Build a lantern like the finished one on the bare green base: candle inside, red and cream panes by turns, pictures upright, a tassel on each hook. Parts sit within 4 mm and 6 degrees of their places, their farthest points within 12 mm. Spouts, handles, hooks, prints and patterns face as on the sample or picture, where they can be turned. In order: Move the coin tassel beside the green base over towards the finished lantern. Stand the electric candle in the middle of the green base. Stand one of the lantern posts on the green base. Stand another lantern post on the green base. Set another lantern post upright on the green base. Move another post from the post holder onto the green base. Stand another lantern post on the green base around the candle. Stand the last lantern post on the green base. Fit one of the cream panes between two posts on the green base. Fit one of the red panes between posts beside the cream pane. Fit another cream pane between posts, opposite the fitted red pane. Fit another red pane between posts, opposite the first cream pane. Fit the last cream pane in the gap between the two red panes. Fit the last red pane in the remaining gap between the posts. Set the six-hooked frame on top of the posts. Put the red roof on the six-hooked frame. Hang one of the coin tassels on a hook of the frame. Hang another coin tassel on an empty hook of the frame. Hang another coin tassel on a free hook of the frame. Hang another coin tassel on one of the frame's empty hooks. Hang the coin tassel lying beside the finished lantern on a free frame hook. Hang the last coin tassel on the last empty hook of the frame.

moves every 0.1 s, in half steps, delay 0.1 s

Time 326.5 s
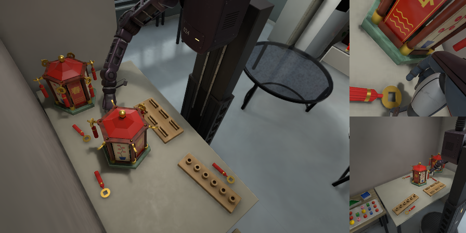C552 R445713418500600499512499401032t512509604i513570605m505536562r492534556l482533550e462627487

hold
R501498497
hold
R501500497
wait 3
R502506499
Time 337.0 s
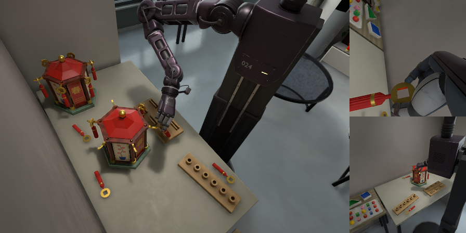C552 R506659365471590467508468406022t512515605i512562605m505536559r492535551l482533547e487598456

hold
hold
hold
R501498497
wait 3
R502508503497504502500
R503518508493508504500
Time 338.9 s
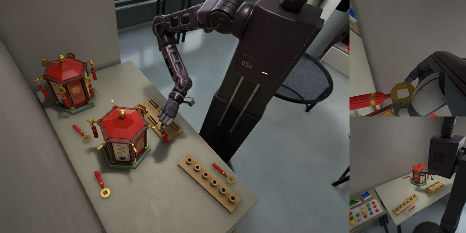C552 R506671373453577458493449414022t512515605i512562605m505536559r492535551l482533547e502614463

R498500497504504502500
R493502497506508506500
R489504498507508507500
R484504498
R482504498502502503500
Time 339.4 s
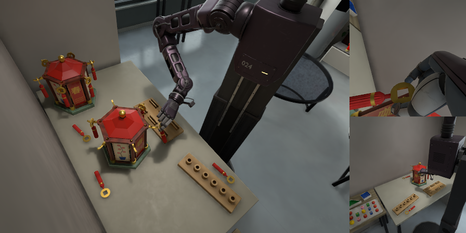C552 R504672373449577462491452413022t512515605i512562605m505536559r492535551l482533547e502615463

R482506498
R483506500
R484508498
R487510499
R492510498
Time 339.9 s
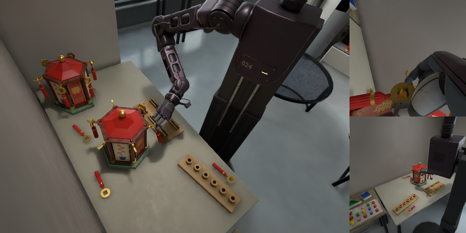C552 R500674374448577463491452413022t512515605i512562605m505536559r492535551l482533547e501614462

R496508498
hold
hold
hold
Rt500503500i500498500
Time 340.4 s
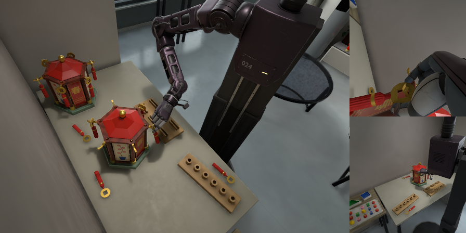C552 R498675373448577463491452413022t512515605i512562605m505536559r492535551l482533547e501615462

R502502499t500499500i500499500
Rt500498500i500502500
Rt500496500i500504500
Rt500494500i500507500m500500501r500500501l500500501
Rm500500502r500500502
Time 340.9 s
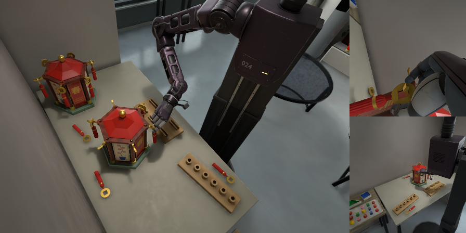C552 R498675374448577463491452413025t512513605i512564605m505536559r492535551l482533547e502615462

Rt500497499m500500503r500499502
Rt500500499r500499502l500500501
Rm500500502r500500502l500500501
Rr500500502l500500501
hold
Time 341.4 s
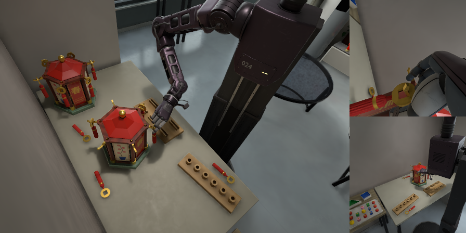C552 R498675374448577463491452413032t512509604i512570605m505536562r492534554l482533548e502615462

Rl501500501
hold
hold
hold
hold
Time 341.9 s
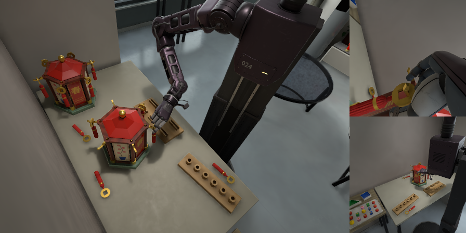C552 R498675374448577463491452413031t512509604i512570605m505536562r492534556l482533550e502615462

hold
hold
hold
hold
hold
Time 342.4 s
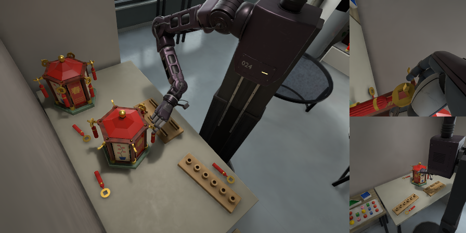C552 R498675374448577463491452413031t512509604i512570605m505536562r492534556l482533550e502615462

hold
hold
hold
hold
hold
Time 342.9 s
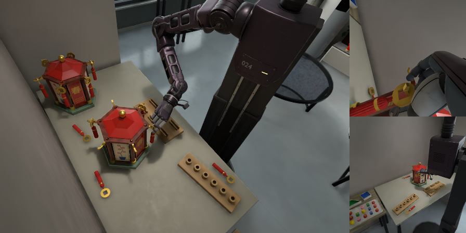C552 R498675374448577463491452413031t512509604i512570605m505536562r492534556l482533550e502615462

hold
hold
hold
hold
hold
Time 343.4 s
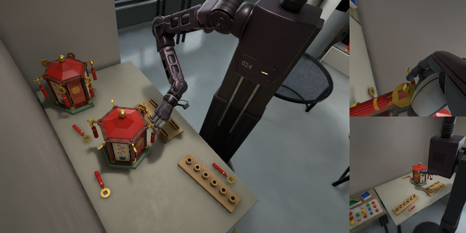C552 R498675374448577463491452413031t512509604i512570605m505536562r492534556l482533550e502615462

hold
R502490499
R502476499
R501456497
R501438497
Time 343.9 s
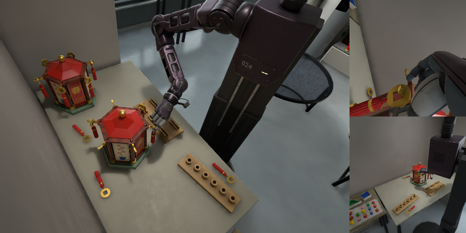C552 R499672374448577463491452413031t512509604i512570605m505536562r492534556l482533550e501613462

R501426497
R502428499
R502446499
R501464497
R502482496
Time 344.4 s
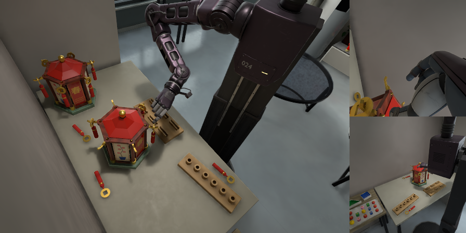C552 R498658374448577463491452412031t512509604i512570605m505536562r492534556l482533550e494603463

hold
hold
hold
B498502500
B493509500
B485518500
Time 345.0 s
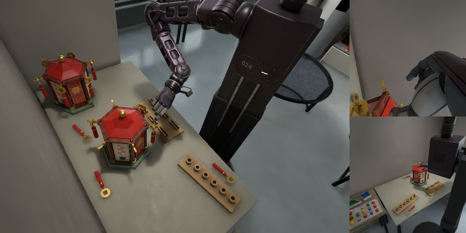C552 R499656374448577463491452413031t512509604i512570605m505536562r492534556l482533550e494602463

B477528500
B469536500
B464543500
B461547501
B458551501
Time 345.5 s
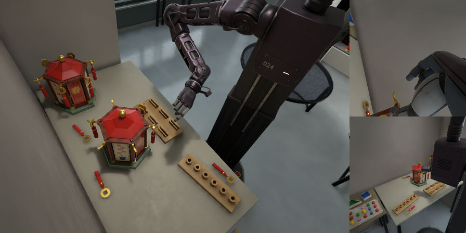C552 R522655376448577463491452413031t512509604i512570605m505536562r492534556l482533550e514602465

B458551501
B459550500
B461547500
B466541500
B472534500
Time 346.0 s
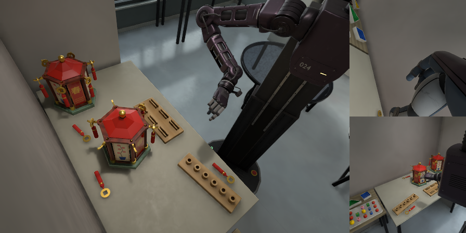C552 R556655380448577463491452413031t512509604i512570605m505536562r492534556l482533550e547602469

B479525500
B486516500
B494507500
hold
hold
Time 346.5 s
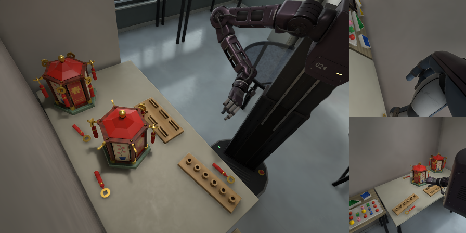C552 R568655381448577463491452413031t512509604i512570605m505536562r492534556l482533550e563602471

hold
hold
hold
R507506493503500501500
R508518483504502499500
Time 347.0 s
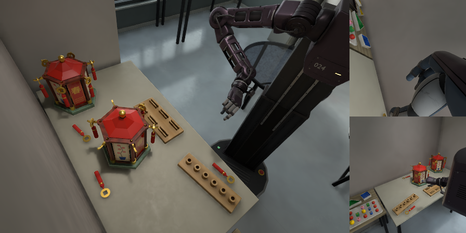C552 R568655381448577463491452412031t512509604i512570605m505536562r492534556l482533550e563602471

R515538468509504499500
R524554457515504497500
R534568446518506495500
R538576438519506497500
R539578436521506495500
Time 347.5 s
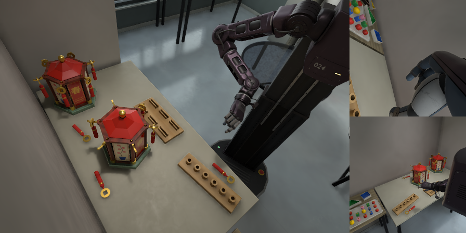C552 R573668372448582474487462408031t512509604i512570605m505536562r492534556l482533550e570618466

R539578436521506495500
R539580436521506495500e542568419
R539580436521506495500
R539580436521506495500
R537580437520506494500
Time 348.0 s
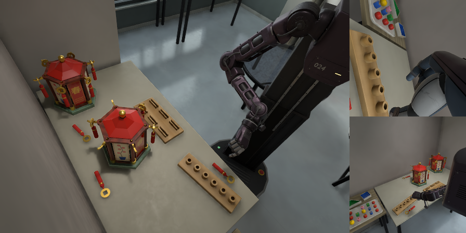C552 R581686359450586490481478404031t512509604i512570605m505536562r492534556l482533550e582638446

R537580437520506494500
R538578438521506495500
R534574443519506497500
R529566454515504497500
R519552471509502496500
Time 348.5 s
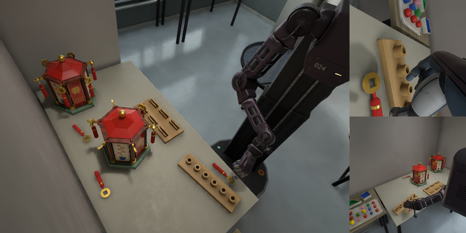C552 R590707343453588509475497403031t512509604i512570605m505536562r492534556l482533550e595647424

R510534486
R503516498
R501506502500500500500
hold
hold
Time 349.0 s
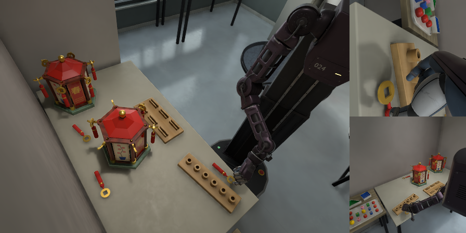C552 R592714340455588512474500403031t512509604i512570605m505536562r492534556l482533550e600648417

R499508498500502500500
R496516501
R497528499
R497536499
R499536498e507498481
R502526499e504498485
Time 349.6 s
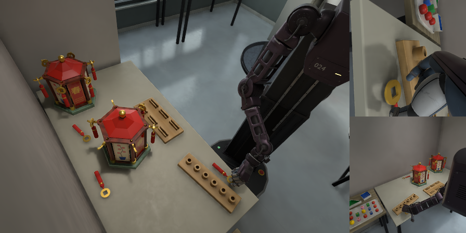C552 R591719340455588513473500404031t512509604i512570605m505536562r492534556l482533550e602648415

R502512499
hold
hold
Rt500505500i500495500
hold
Rt500505500i500495500
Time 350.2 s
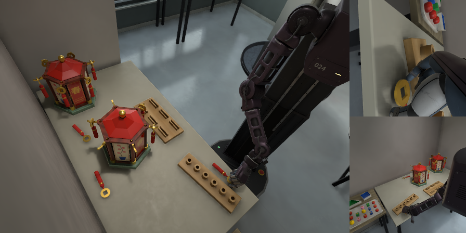C552 R591722340455588512474500404031t512509604i512570605m505536562r492534556l482533550e602648413

Rt500504500i500495500
Rt500504500i500495500
Rt500504500i500495500
Rt500501500i500499500
R502490499m500500499r500500499
R502478499l500500499
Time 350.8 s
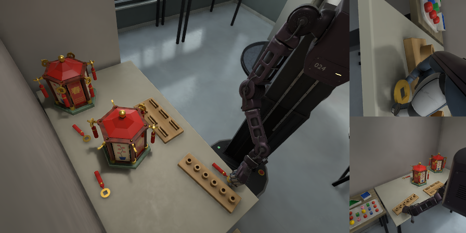C552 R591722340455588513474500404023t512514604i512563605m505536562r492534556l482533550e602648413

R500466500
R500458500r500500499
R502456499
R502454499
R503456501
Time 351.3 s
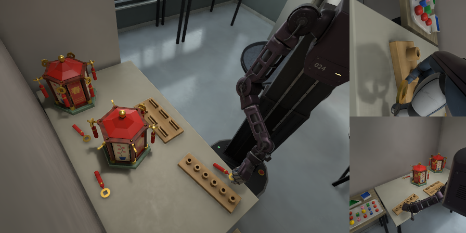C552 R591714340455588512474500404023t512514604i512563605m505536561r492534554l482533549e599647417

R503456501
R502454499t500502500i500498500
R501454497e483496504
R500454500e483494504
R502454499
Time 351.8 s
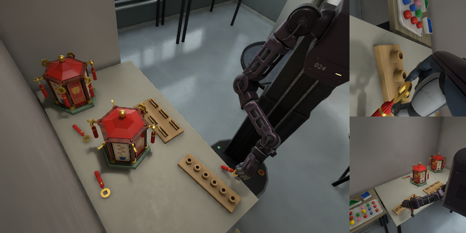C552 R591701340455588512474500404022t512515604i512563606m505536561r492534554l482533549e596647420

R502456499e501500509
R502456499e511506509
R503462501e517508510
R502470499e513504505
R502482499e509502503
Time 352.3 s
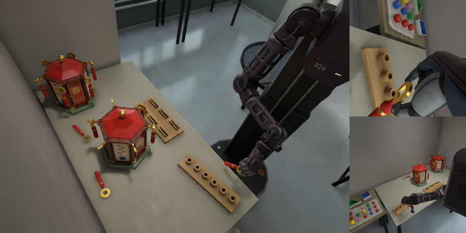C552 R591692340455588512474500404022t512515604i512563606m505536561r492534554l482533549e596647422

Re503500501
hold
hold
R502492499t501503500i501496500m500500499
R502478499t501504499i501496499m500500498r500501499l500500499e512504504
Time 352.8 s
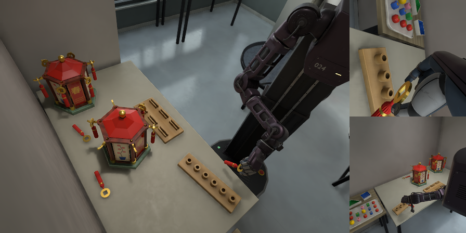C552 R591689340455588513474500404022t512515604i512563606m505536561r492534554l482533549e597647422

R502460499t500505499i500495499r500501498e528508505
R503448501i500495499m500501498e537510504
R503454501l500500499e527506501
R502468499
R501484497
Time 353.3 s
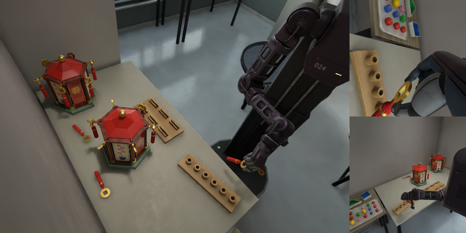C552 R591680340455588512474500404022t513515604i512562605m505537559r492535552l482533548e603649423

hold
hold
hold
B501499500
B504495500
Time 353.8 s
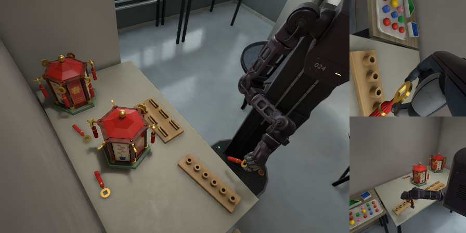C552 R591678340455588513474500404022t513515604i512562605m505537558r492535552l482533547e603649422

B511487500
B519477500
B527467501
B533459501
B538453501
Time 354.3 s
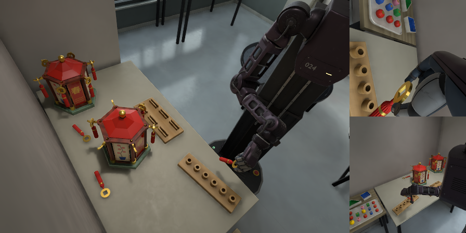C552 R581678339454588512474500404022t513515604i512562605m505537558r492535552l482533547e592649421

B540450500
R500500500 B541449500
B541449500
B539452501
B536456501
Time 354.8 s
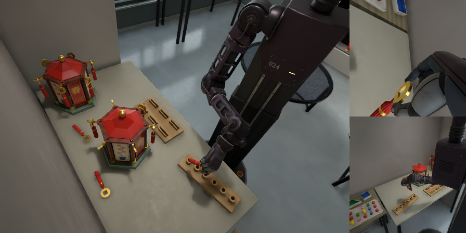C552 R543678335455588512474500404022t513515604i512562605m505537558r492535552l482533547e559649418

B531462501
B525469500
B518478500
B510488500
hold
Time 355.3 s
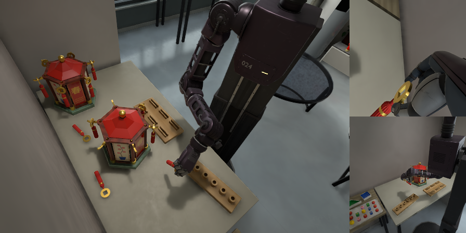C552 R523679333455588512474500403022t513515604i512562605m505537558r492535552l482533547e535649415

hold
hold
hold
hold
hold
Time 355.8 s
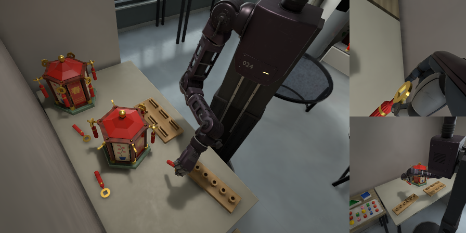C552 R522678333455588512474500403022t513515604i512562605m505537558r492535552l482533547e534649415

hold
hold
R493498500494504499500
R481494501487510499500
R466492503480518499500e509502520
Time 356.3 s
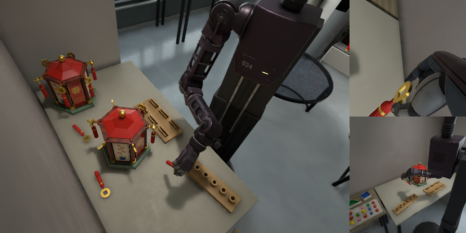C552 R521678333455589511472498404022t513515604i512562605m505537558r492535552l482533547e534649415

R459490503474522498500e512502525
R456490503472524497500
R455490504470524498500
R455490504472524497500
R455490504472524497500
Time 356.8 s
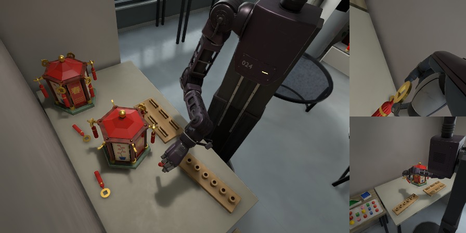C552 R510676333458591499454478414022t513515604i512562605m505537558r492535552l482533547e535649421

R453490502472524497500
R456490503472524497500
R463492503477520498500
R475494502483516500500
R487496499490508499500
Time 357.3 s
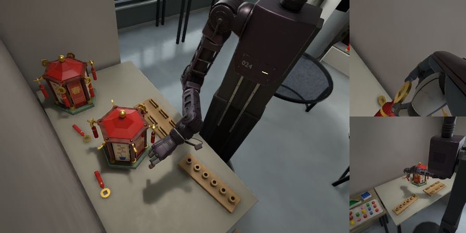C552 R499673334459590486439462431022t512515604i512562605m505537558r492535552l482533547e537649424

R497498499
hold
hold
R502500499
R502500499498502501500
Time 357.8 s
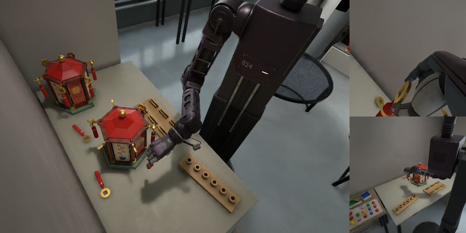C552 R498673334459590484437460434022t512515604i512562605m505537558r492535552l482533547e537649424

R493498500496506501500
R484496501490510499500
R469494501482516498500e489500502
R460494505474520498500e491500504
R454492514474522498500e495498511
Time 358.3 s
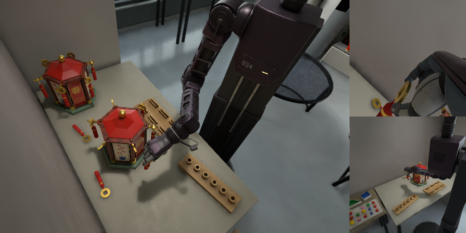C552 R494672334458589480431455443022t512515604i512562605m505537558r492535552l482533547e538649424

R456494525479520497500
R467496527487512499500
R480498523494506502500
R490498514
hold
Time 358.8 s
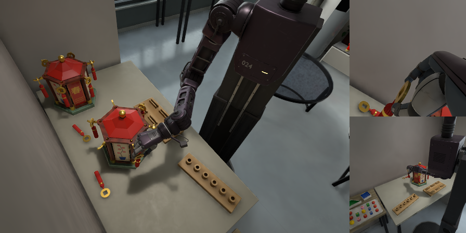C552 R485671340456586473425449458022t512515604i512562605m505537558r492535552l482533547e537649428

hold
hold
R498500504496498498500
R495500511492496498500
R491502516492494498500
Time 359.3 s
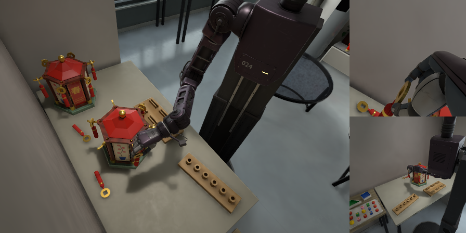C552 R485671340457586472425449458022t512515604i512562605m505537558r492535552l482533547e536648429

R492504517494496499500
R492506517
R494506516
R492508517
R491508516
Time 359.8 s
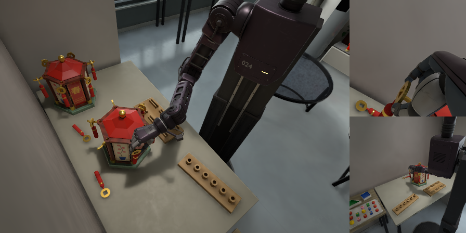C552 R482672345458585467426447458022t512515604i512562605m505537558r492535552l482533547e535647435

R493510512
R497510509
R499508506
hold
hold
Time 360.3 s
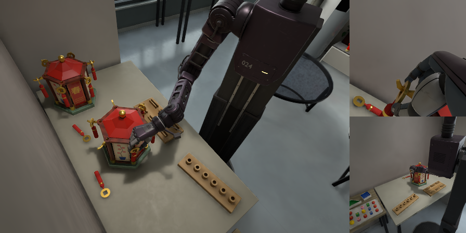C552 R481675348458585467426447458022t512515604i512562605m505537558r492535552l482533547e535647437

hold
Rt500502500i501498500
R502500499t499500500i500499500
Rt500498500i500502500
Rt500496500i499504500
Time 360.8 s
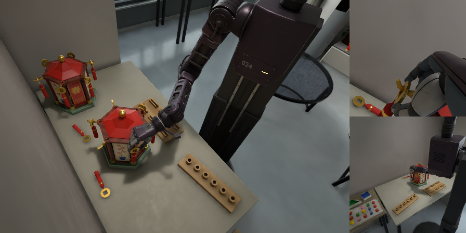C552 R481675348458585467426447458023t512514604i513563605m505537558r492535552l482533547e535647437

Rt501494500i500507500m500500501r500500501l500500501
Rt500496500m500500502r500500502
Rm500500503
Rt500499500l500500501
Rm500500502r500500501l500500501
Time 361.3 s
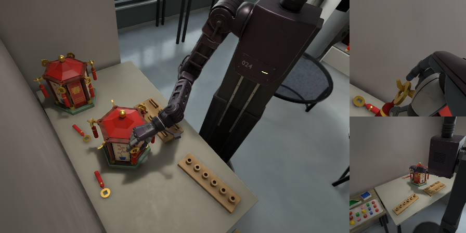C552 R481675348458585467426447458032t512509604i512570605m505537561r492535554l482533548e535647437

Rl500500501
Rr500499501l500500501
hold
hold
hold
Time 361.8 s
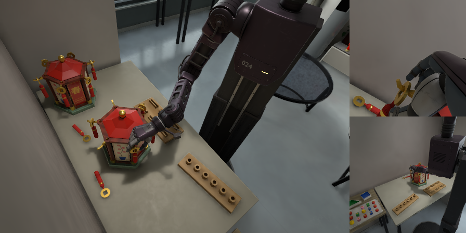C552 R481675348458585467426447458032t512508604i512570605m505537562r492534555l482533550e535647437

hold
hold
hold
hold
hold
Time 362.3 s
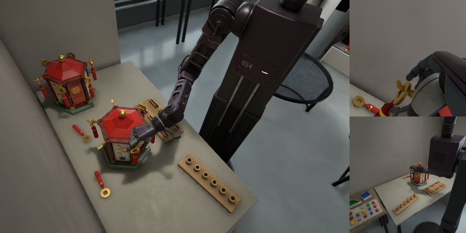C552 R481675348458585467426447458032t512508604i512570605m505537562r492534555l482533550e535647437

hold
hold
hold
hold
R502490499
